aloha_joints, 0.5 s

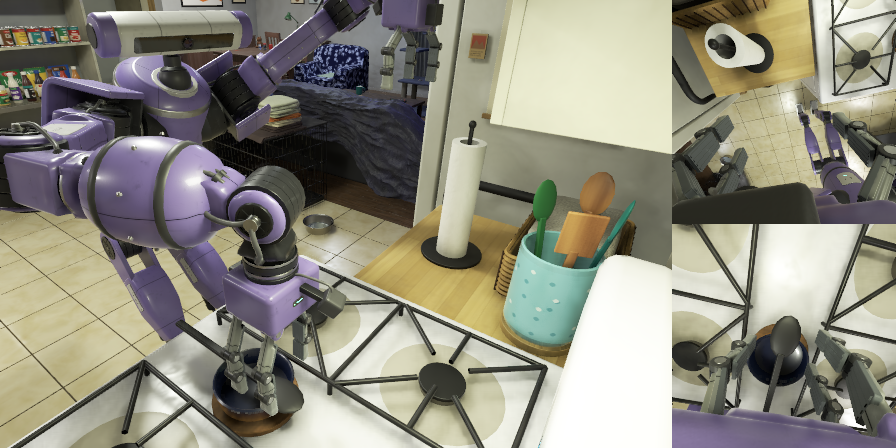R joints 114 70 -80 68 100 -90 -156, 703 -305 1009, -1 0 -100, 1 -100 0, 80. L joints 160 72 -105 77 -57 106 -143, 584 220 1297, 0 0 -100, 0 -100 0, 128. Torso joints 409. Camera 1001 -586 1453, -52 71 -48, 80 59 1
[2.800, 1.255, -1.833, 1.351, -0.989, 1.859, -2.498, 1.00, 1.992, 1.216, -1.401, 1.195, 1.741, -1.571, -2.724, 0.62, 0.409]

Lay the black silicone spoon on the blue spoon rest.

[2.802, 1.255, -1.833, 1.349, -0.989, 1.860, -2.499, 1.00, 2.130, 1.289, -1.404, 1.265, 1.791, -1.694, -2.687, 0.99, 0.408]
